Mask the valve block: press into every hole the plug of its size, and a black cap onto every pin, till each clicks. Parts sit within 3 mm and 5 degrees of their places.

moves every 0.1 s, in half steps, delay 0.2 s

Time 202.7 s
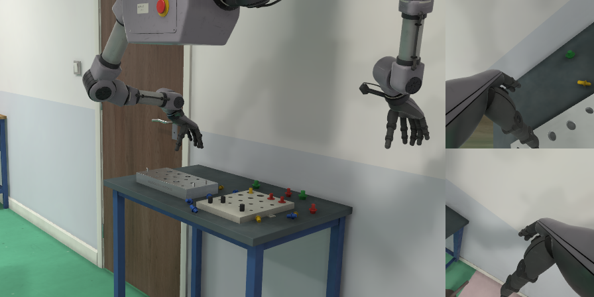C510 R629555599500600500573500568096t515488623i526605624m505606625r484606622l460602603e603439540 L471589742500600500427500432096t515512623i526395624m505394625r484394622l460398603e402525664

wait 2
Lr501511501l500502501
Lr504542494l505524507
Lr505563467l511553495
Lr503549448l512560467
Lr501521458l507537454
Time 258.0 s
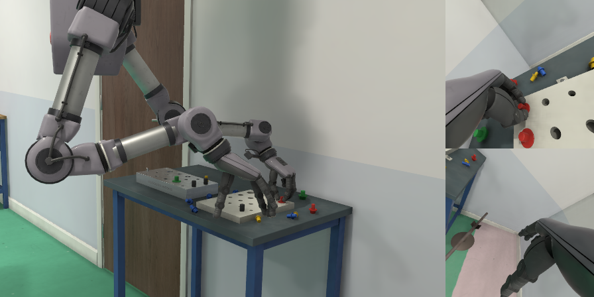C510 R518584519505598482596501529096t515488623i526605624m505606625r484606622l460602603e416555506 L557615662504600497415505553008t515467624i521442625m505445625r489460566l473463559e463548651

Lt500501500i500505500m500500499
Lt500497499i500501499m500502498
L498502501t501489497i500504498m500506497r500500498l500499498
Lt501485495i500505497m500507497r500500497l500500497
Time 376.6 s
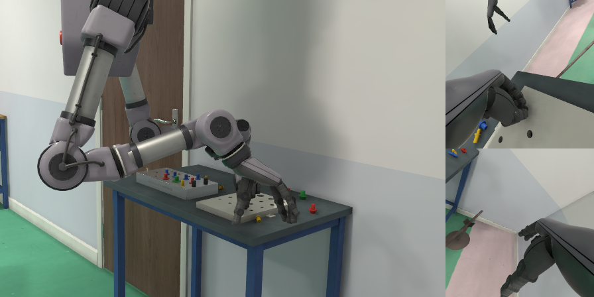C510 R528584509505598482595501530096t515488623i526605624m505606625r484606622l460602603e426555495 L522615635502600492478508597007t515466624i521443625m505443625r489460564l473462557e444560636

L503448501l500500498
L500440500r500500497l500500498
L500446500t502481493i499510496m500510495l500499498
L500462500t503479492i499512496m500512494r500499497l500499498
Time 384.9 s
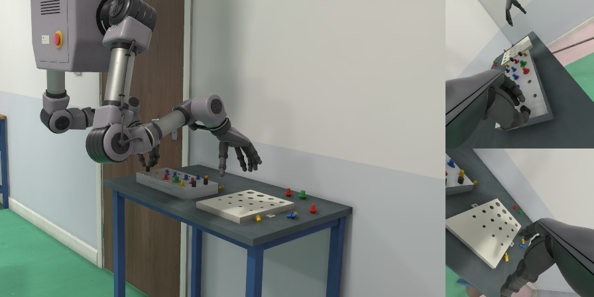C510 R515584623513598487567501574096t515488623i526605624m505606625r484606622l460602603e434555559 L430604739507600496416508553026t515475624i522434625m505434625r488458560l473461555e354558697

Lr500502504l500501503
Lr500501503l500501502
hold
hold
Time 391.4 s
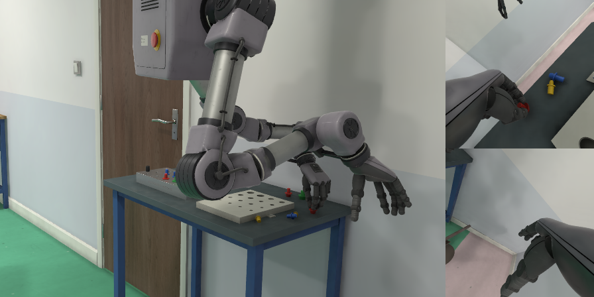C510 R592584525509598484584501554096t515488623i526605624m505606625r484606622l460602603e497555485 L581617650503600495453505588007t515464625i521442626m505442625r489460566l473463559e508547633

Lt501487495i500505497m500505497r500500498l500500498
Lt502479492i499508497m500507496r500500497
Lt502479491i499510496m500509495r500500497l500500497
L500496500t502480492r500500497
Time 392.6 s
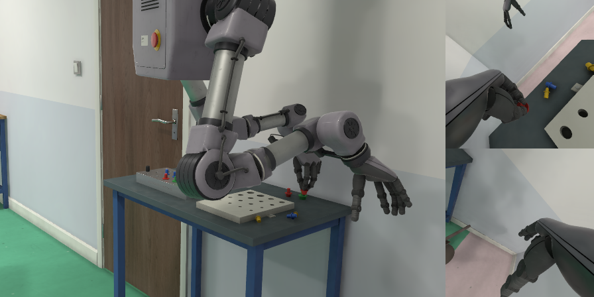C510 R592584525509598484584501554096t515488623i526605624m505606625r484606622l460602603e498555485 L569601658503600496451505587002t515461624i521444625m505443625r488459557l473462553e491554638

L390494573500492500500
L385498576500492500500
L385500573498492501500
L385500576498492501500
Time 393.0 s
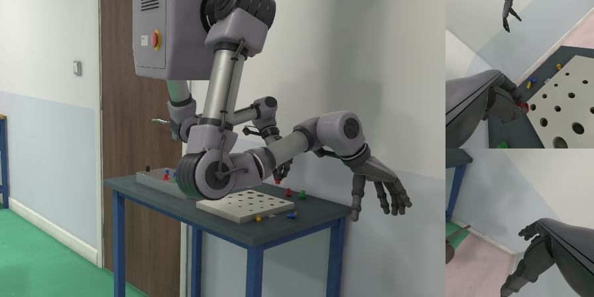C510 R592584525509598484584501554096t515488623i526605624m505606625r484606622l460602603e498555485 L547598673503600496446505584002t515461624i521444625m505443625r488458556l472461551e466553653

L383500577500492500500
L385500576500492500500
L388500574500492500500
L388500574500492500500
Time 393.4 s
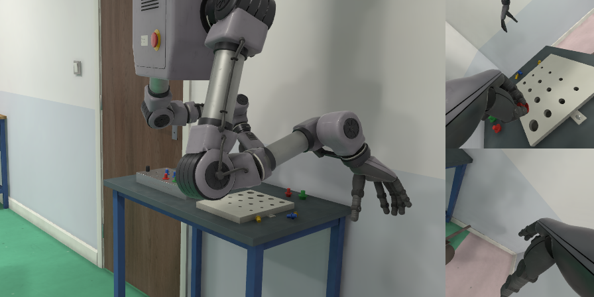C510 R592584525509598484584501554096t515488623i526605624m505606625r484606622l460602603e498555485 L523598689503600496441505581002t515461624i521444625m505443625r488458556l472461551e442539668

L388500574500494500500
L386500575498492501500
L386500575498492501500
L388502574500492500500
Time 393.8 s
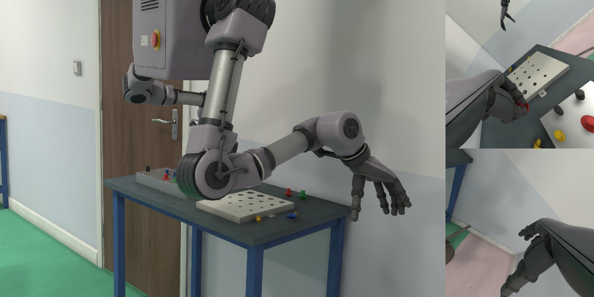C510 R592584525509598484584501554096t515488623i526605624m505606625r484606622l460602603e497555485 L500598704503600496437505578002t515461624i521444625m505443625r488458556l472461551e428520679

L397510566500494500500
L411520557500494500500
L441534538
L470542519
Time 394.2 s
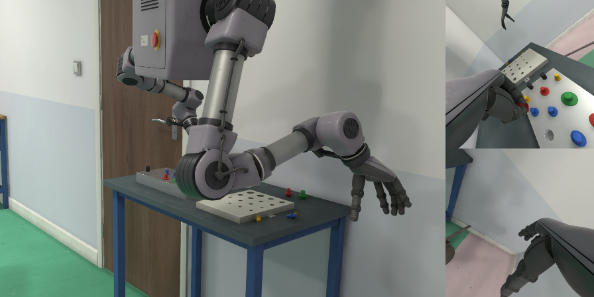C510 R592584525509598484584501554096t515488623i526605624m505606625r484606622l460602603e497555485 L477599719504600496433505574002t515461624i521444625m505443625r488458556l472461551e426513682

L493532504
hold
hold
hold
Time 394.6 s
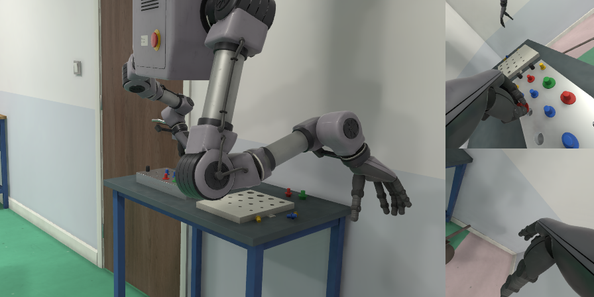C510 R592584525509598484584501554096t515488623i526605624m505606625r484606622l460602603e497555485 L472606723504600496432506573002t515461624i521444625m505443625r488458556l472461551e430519680

hold
hold
hold
L500504500
L497508499503500501500
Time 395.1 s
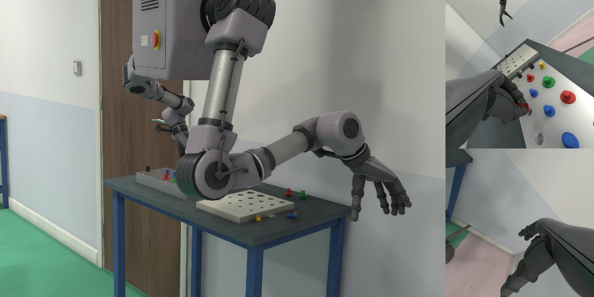C510 R592584525509598484584501554096t515488623i526605624m505606625r484606622l460602603e497555485 L471606723504600496432505573002t515461624i521444625m505443625r488458556l472461551e430519680

L497512499
L497510499
L502512499
L500512500
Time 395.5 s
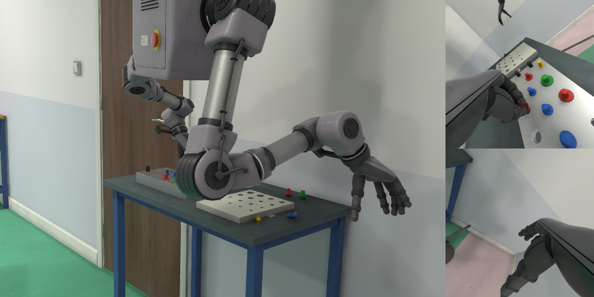C510 R592584525509598484584501554096t515488623i526605624m505606625r484606622l460602603e497555485 L471608723503600497432504573002t515461624i521444625m505443625r488458556l472461551e431520680

L500508500
hold
hold
L500512500
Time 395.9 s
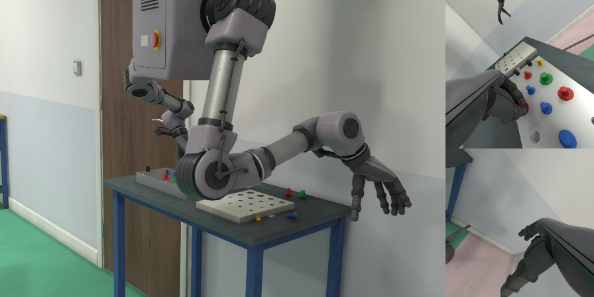C510 R592584525509598484584501554096t515488623i526605624m505606625r484606622l460602603e497555485 L471609723503600497432504573002t515461624i521444625m505443625r488458556l472461551e432522679

L499522498
L501526494t503481492r500499500l500499500
L500526496
L500528493
L500526493
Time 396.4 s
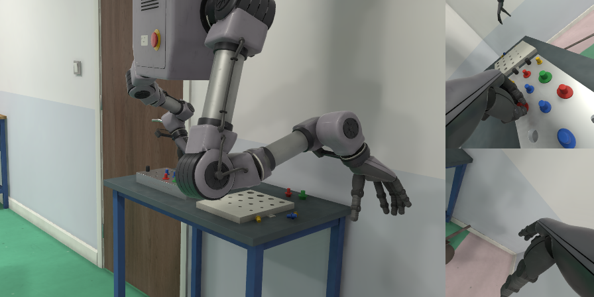C510 R592584526509598484584501554096t515488623i526605624m505606625r484606622l460602603e497555485 L471611723504600497432505573002t515461624i521444625m505443625r488457556l472460551e434524679

L500518493
L501508494
L500500496
L501492497
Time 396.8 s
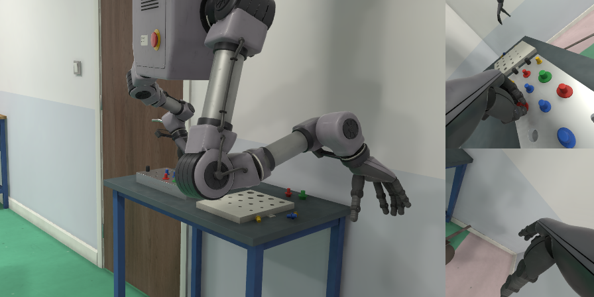C510 R592584526509598484584501554096t515488623i526605624m505606625r484606622l460602603e497555485 L471611723503600497432504573002t515461624i521443625m505443625r488457556l472460551e434524679

hold
L500492500
hold
hold
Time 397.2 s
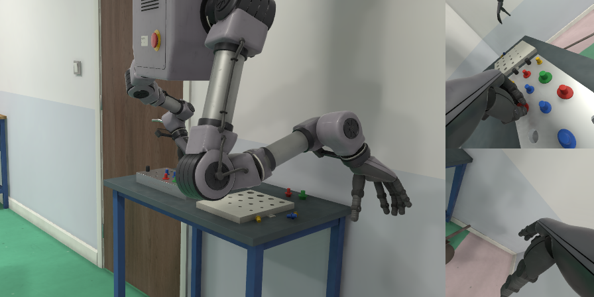C510 R592584525509598484584501554096t515488623i526605624m505606625r484606622l460602603e497556485 L471611723503600497432504573002t515461624i521444625m505443625r488457556l472460551e433523679

L500494500t502484495i499506498m500507497
L500496500t501495498i500502499m500502499
L500498500t500500499i500499500m500499500
Lt500500499
Lt500500499i500499500m500499500
L500492500t501500500i500499500m500499500
L509476499500496500500t500502500i500497500m500497500
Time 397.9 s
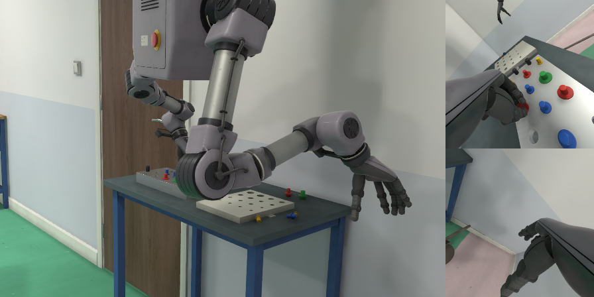C510 R592584525509598484584501554096t515488623i526605624m505606625r484606622l460602603e497555485 L471610723503600497432504573007t515464624i521443625m505441625r488457556l472460551e433523679

L525464494499490498500t500507500i501493500m500493499r500501503l500501502
L563472483499476498500t500510500i501492500m500493500r500501505l501502505
L597490474500462500500t500507500r500501505l501502506
L621502466500452500500t500503500r500501505l500501505
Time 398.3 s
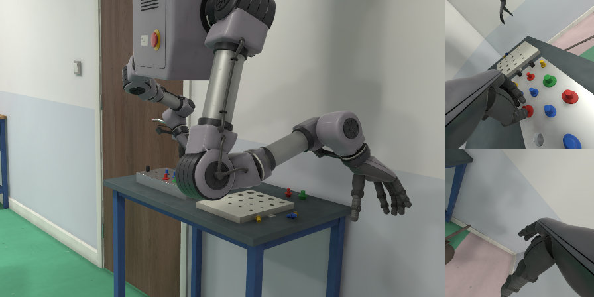C510 R592584525509598484584501554096t515488623i526605624m505606625r484606622l460602603e497555485 L475605722504600497428504570016t515468624i522438625m505437625r488458558l472461552e428518680

L628506466499450498500r500501504l500500503
L630508466499450498500r500502504l500500502
L630508466501450497500
L630508466502448499500
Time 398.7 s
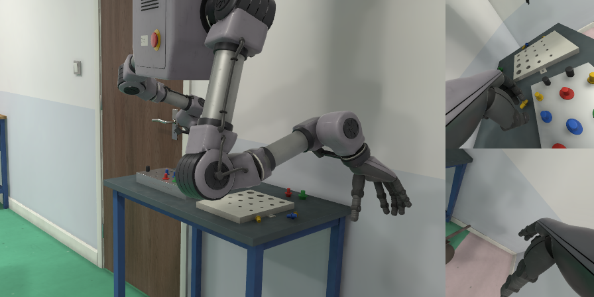C510 R592584525509598483584501554096t515488623i526605624m505606625r484606622l460602603e497555486 L499606716504600498410504543025t515473624i522434625m505434625r489459564l473462558e428525675

L630506466502448499500
L633504467502448499500
L632504468503450498500
L633506467502448499500
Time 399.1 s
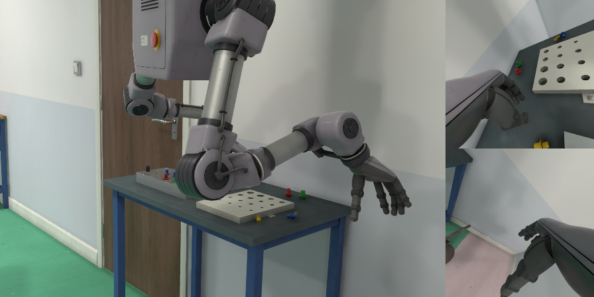C510 R592584525510598483584501554096t515488623i526605624m505606625r484606622l460602603e497555486 L525607708504600499400504508025t515473624i522434625m505434625r489460566l473462559e440544662

L630508466502448499500
L624508468503452501500
L615508469503456501500
L583514478503468501500
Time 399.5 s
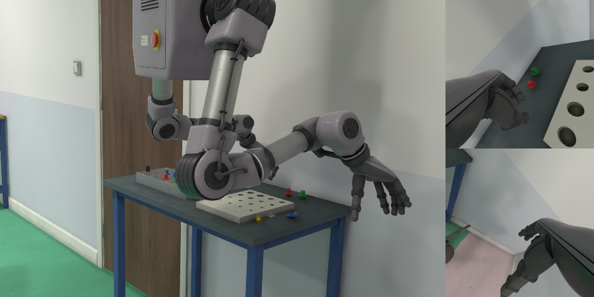C510 R592584525510598483584501554096t515488623i526605624m505606625r484606622l460602603e497556486 L552608702505600500404505472025t515473624i522434625m505434625r489460566l473462559e466557643

L550522485503482501500
L522520493501492502500
hold
hold
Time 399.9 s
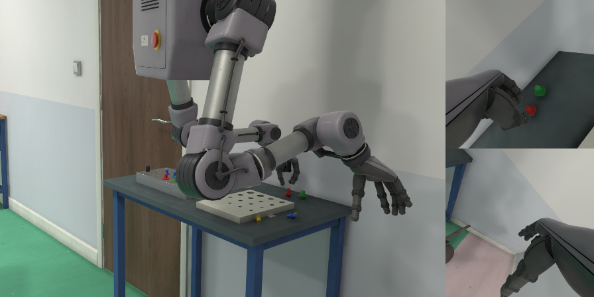C510 R592584525510598483584501554096t515488623i526605624m505606625r484606622l460602603e497555486 L567611698505600502411505454025t515473624i522434625m505434625r489460566l473462559e480558636

hold
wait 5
L498500501
hold
hold
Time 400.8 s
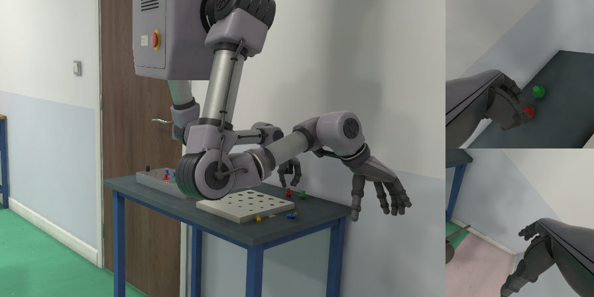C510 R592584525509598484584501554096t515488623i526605624m505606625r484606622l460602603e497555485 L567612698504600502412505453025t515473624i522434625m505434625r489460566l473462559e481558636

hold
L500512500
L498524501
L498528501
L500526500
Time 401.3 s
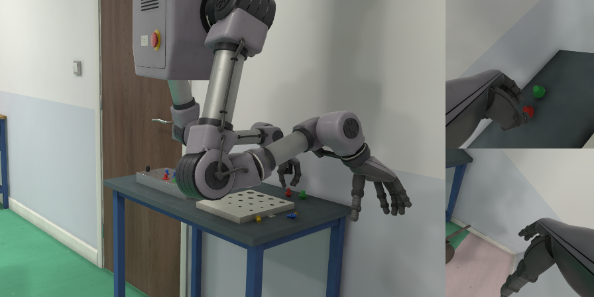C510 R592584525509598484584501554096t515488623i526605624m505606625r484606622l460602603e497555485 L567613698504600502412505453025t515473624i522434625m505434625r489460566l473462559e481557636

L500516500
L500506500
hold
hold
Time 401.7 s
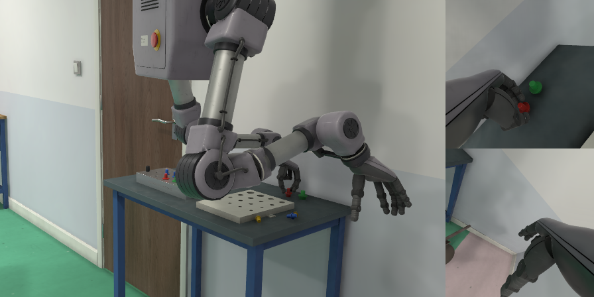C510 R592584525509598484584501554096t515488623i526605624m505606625r484606622l460602603e497555485 L567618698504600502412505453025t515473624i522434625m505434625r489460566l473462559e481557636

Lt500498500i500502500m500504500
Lt500496500i500504500m500505500
Lm500505500
Lt500496501i500504501m500505500
Li500504501m500505500
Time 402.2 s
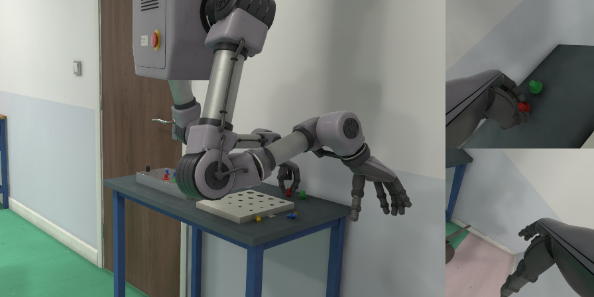C510 R592584525509598484584501554096t515488623i526605624m505606625r484606622l460602603e497555485 L567618698504600502412505453017t515470624i522437625m505439625r489460566l473462559e481557636

Lt500496500i500505500m500505500
Lt500494500i499507500m500506500
Lt500494500i499507500m500506500
Lt500499500i499507500m500505500
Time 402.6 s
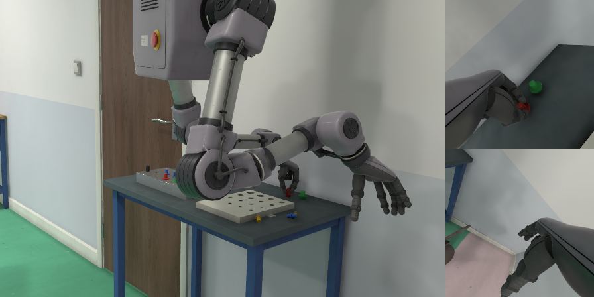C510 R592584525509598484584501554096t515488623i526605624m505606625r484606622l460602603e497555485 L567617698505600502412505453006t515466625i521443626m505445626r489460566l473462559e481557636

Lt501492497i500505498m500503498
Lt502483494i499507496m500505496r500500497l500500498
Lt503476491i499509495m500507495
L497490502500498500500t502479492r500500497l500500497
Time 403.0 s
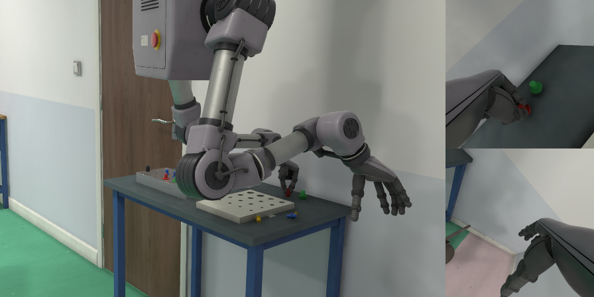C510 R592584525509598484584501554096t515488623i526605624m505606625r484606622l460602603e497555485 L567618698504600502412505453004t515465625i521445626m505447625r489460565l473462559e481557636

L489470505500494500500t502479492i499512495m500509495r500500497
L463464512500486500500t502480492l500500498
L425472524500474500500r500500497l500500498
L396484533500464500500
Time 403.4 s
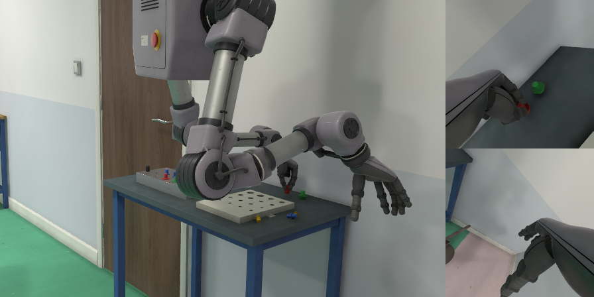C510 R592584525509598484584501554096t515488623i526605624m505606625r484606622l460602603e497555485 L564613699505600502414505449003t515463624i521445626m505447625r489460561l473462556e478558636

L383488539500458500500r500499497l500499498
L380490539500456500500
L380492539500456500500
L380492539501456502500r500499499l500499498
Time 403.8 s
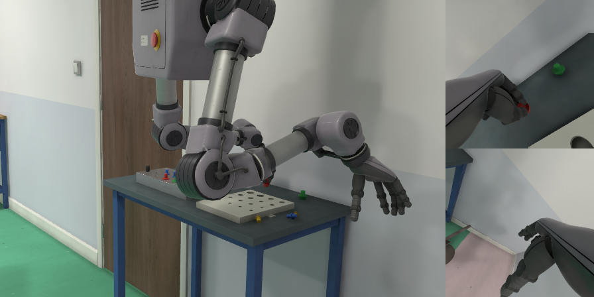C510 R592584525509598484584501554096t515488623i526605624m505606625r484606622l460602603e498555485 L540610707504600503432505427003t515463624i521445626m505447625r488459558l473462553e457559638

L381490540501456502500
L378490540500456500500
L377492541500456500500r500499499l500499499
L378490540501456502500
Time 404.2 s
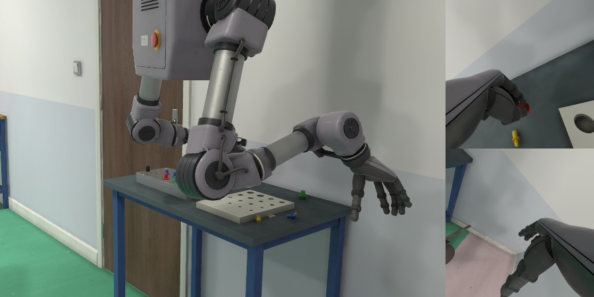C510 R592584525509598484584501554096t515488623i526605624m505606625r484606622l460602603e498555485 L515608715503600505458505409003t515463624i521445626m505447625r488458557l472461551e437553643

L380490539501454502500
L378490540500454500500
L380492539498456501500
L384490538498458501500
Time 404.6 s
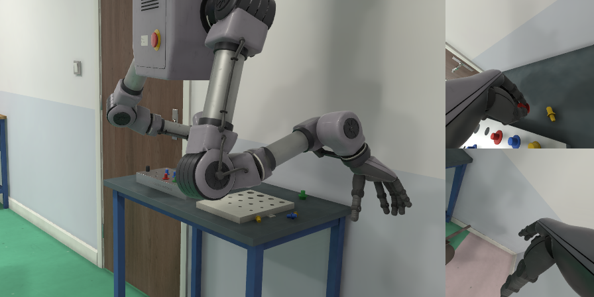C510 R592584525509598484584501554096t515488623i526605624m505606625r484606622l460602603e498555485 L490606723501600506489506401003t515463624i521445626m505447625r488458556l472460551e419539652

L391490537500458500500
L412496530501466502500
L439506520501478502500
L466512510500488500500
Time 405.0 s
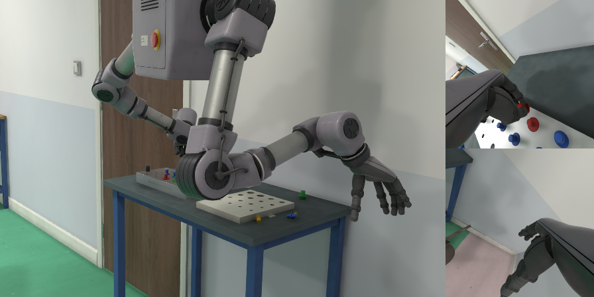C510 R592584525509598484584501554096t515488623i526605624m505606625r484606622l460602603e497555485 L468604731499600505517505402003t515463624i521445626m505447625r488458556l472460551e410523662

L486508504500494500500
hold
hold
hold
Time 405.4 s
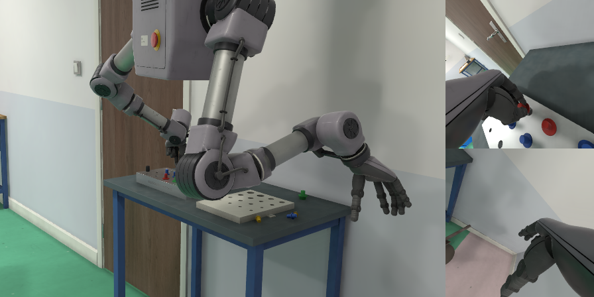C510 R592584525509598484584501554096t515488623i526605624m505606625r484606622l460602603e497555485 L463606732499600505523506403003t515463624i521445626m505447625r488458556l472460551e409522663

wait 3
L500504500
L500508500497500499500
L500510500
L501510502
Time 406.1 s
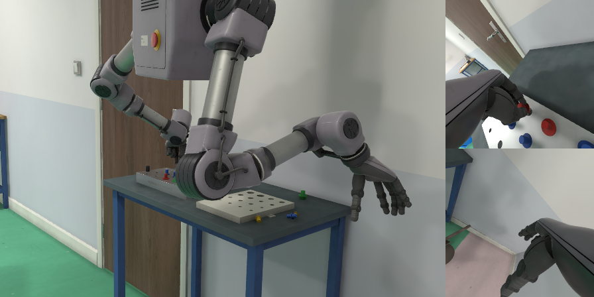C510 R592584525509598484584501554096t515488623i526605624m505606625r484606622l460602603e497555485 L463607732499600505523505403003t515463624i521445626m505447625r488458556l472460551e409523662

L500512500
L500512500
L500508500
hold
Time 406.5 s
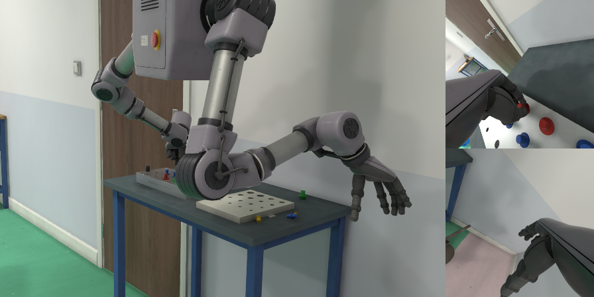C510 R592584525509598484584501554096t515488623i526605624m505606625r484606622l460602603e497555485 L464609732499600504523504403003t515463624i521445626m505447625r488458556l472460551e411526661

hold
hold
L499510498
L499520498
L501526497
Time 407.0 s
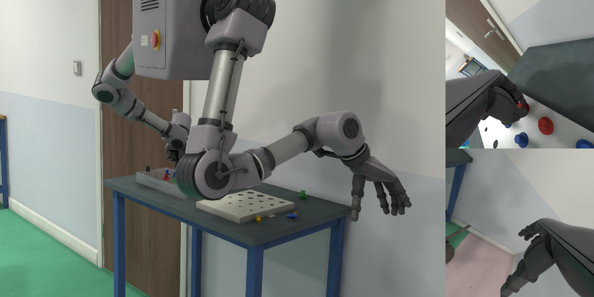C510 R592584525509598484584501554096t515488623i526605624m505606625r484606622l460602603e497555485 L463610733499600504523504403003t515463624i521445626m505447625r488458556l472460551e411527660

L500528496
L498528494
L498526494
L498518494
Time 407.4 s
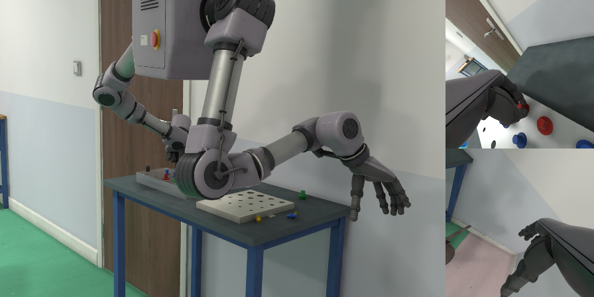C510 R592584526509598484584501554096t515488623i526605624m505606625r484606622l460602603e497555485 L464611733499600505522505403003t514466624i521447625m505448624r488458556l472460551e412529658

L498508494
L500500496
L499492498
L500492500
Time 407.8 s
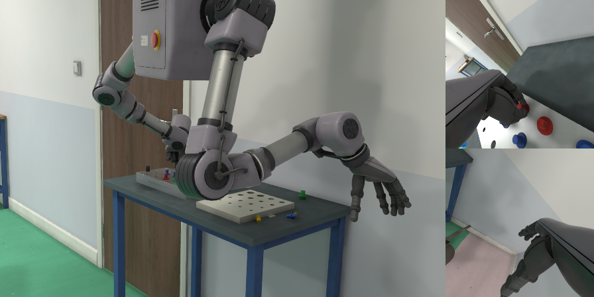C510 R592584525509598484584501554096t515488623i526605624m505606625r484606622l460602603e497556485 L464611733499600505523505403003t514464624i521446625m505447625r488458556l472460551e411528659

Lt502481493i499513495m500510495r500499500
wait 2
Lt501490497i499507498m500505498
L500496500t500499500i500499500m500500499r500501500
L500498500t500501500m500499500
L500500500
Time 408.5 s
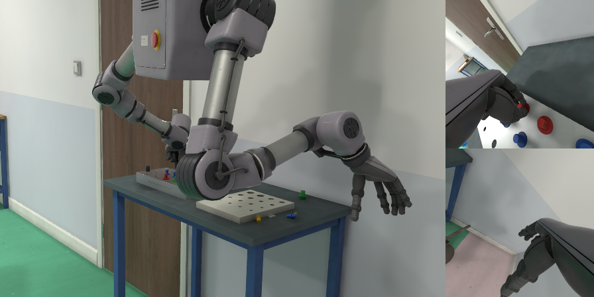C510 R592584525509598484584501554096t515488623i526605624m505606625r484606622l460602603e497555485 L463610732499600504523504403005t514465625i521443626m505445626r488457556l472460551e411527659

L500498500t500500499i500500499m500500499
L502494499t500501499i500499499m500499499
L508474497500504500500t500504500i501495500m500495500
L522458493500510500500t500508500i501490500m500489500r500501505l500501504
L557464482500522500500t501508500i501491500m500487499l501503505
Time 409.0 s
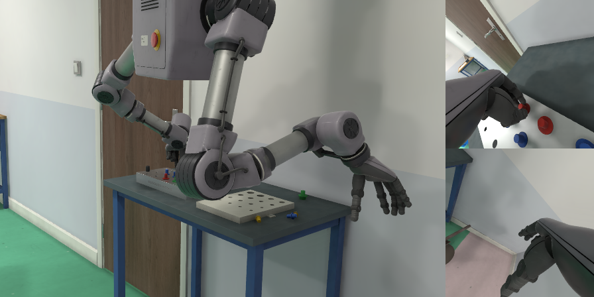C510 R592584525509598484584501554096t515488623i526605624m505606625r484606622l460602603e497555485 L464608732499600504522504402010t514467624i521441625m505442626r488458556l472460551e410525661

L593482467497536499500t501504500m500492500r500501505l501502506
L617494456497544499500m500498500r500501505l500501505
L626498455500548500500m500502500r500501505
L627500457500548500500l500500502
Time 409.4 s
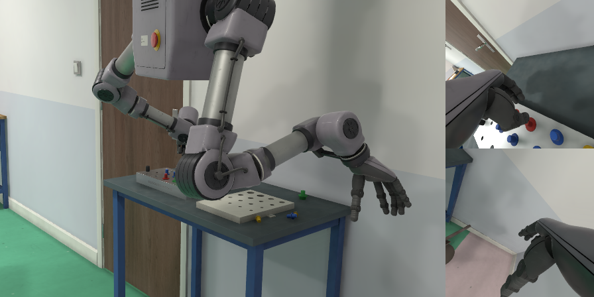C510 R592584525509598483584501554096t515488623i526605624m505606625r484606622l460602603e497555486 L481603726500600504499504400027t515474624i522432625m505431625r489459563l473462557e413530659

L627500457499550498500
L625500458499550498500
L624500456500550500500
L626500455500550500500
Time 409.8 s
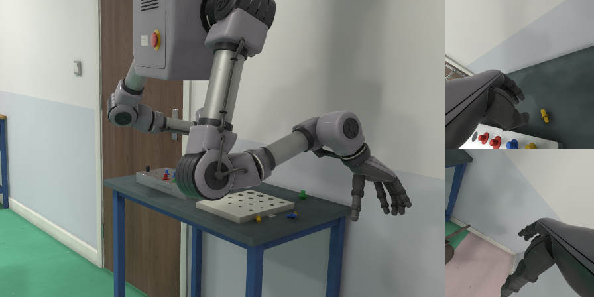C510 R592584525510598483584501554096t515488623i526605624m505606625r484606622l460602603e497555486 L507603717501600503465503407026t515474624i522432625m505433625r489460566l473462559e428547649

L624500456499548498500
L622502457499548498500
L625500458500550500500
L627500457500550500500
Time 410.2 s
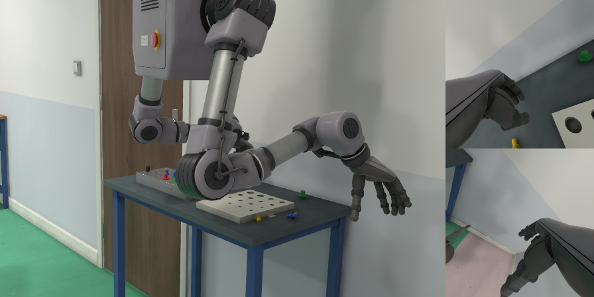C510 R592584525510598483584501554096t515488623i526605624m505606625r484606622l460602603e497555486 L533603708502600502435503424026t515474624i522432625m505433625r489460566l473462559e449556641

L627498457500550500500
L622500457500548500500
L622502457500548500500
L612512459500544500500
